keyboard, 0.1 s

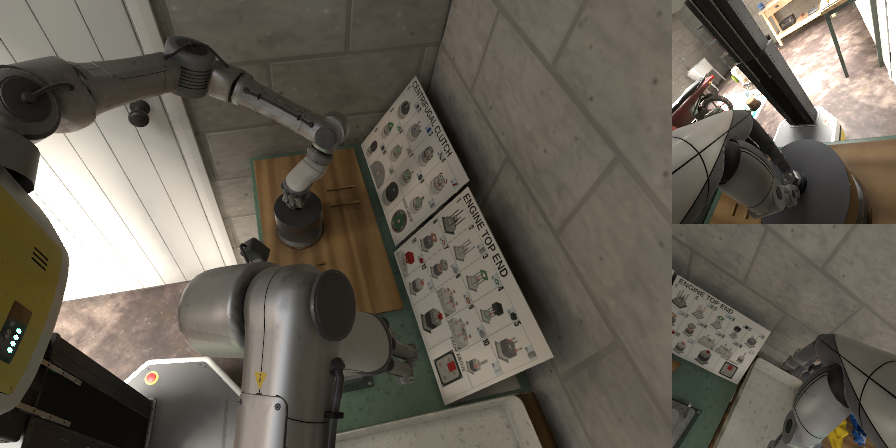R 32 540 168, 0 100 0, 100 0 7, 104, tips 9 -10 133, 25 112 135, 7 113 135, -11 113 131. L -81 899 703, 0 100 1, 72 -1 69, 8, tips 16 -34 134, 17 -68 136, 7 -48 67, -11 -46 60. Base. Camera 1041, 2 82 57, 100 -2 0

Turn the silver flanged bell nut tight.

L> r1 w1 q12 z2 index 0 -2 -1
